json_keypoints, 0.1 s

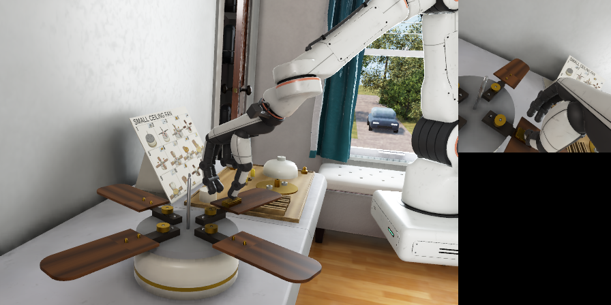R 584 180 146, 6 -2 -100, 84 -54 6, 26, tips 20 44 176, 34 91 178, 8 91 178, -14 57 94, -31 55 85. Base. Camera 497 1046 432, 9 -97 -23, -99 -10 5
{"arm": {"points": [577.5, 182.0, 265.7, 564.8, 192.0, 144.6, 603.4, 167.1, 147.2], "thumb": [20.1, 43.6, 175.6], "index": [34.0, 90.9, 178.2], "middle": [8.5, 90.9, 177.9], "ring": [-13.6, 57.2, 93.9], "little": [-30.6, 55.5, 84.8]}, "base": [0.0, 0.0, 0.000]}

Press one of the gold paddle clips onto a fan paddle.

{"arm": {"points": [576.6, 184.2, 270.8, 563.7, 192.5, 149.1, 605.8, 165.0, 153.2], "thumb": [24.5, 38.8, 178.4], "index": [34.0, 90.7, 178.5], "middle": [8.4, 91.0, 178.0], "little": [-29.6, 56.2, 84.4]}, "base": [0.0, 0.1, 0.000]}
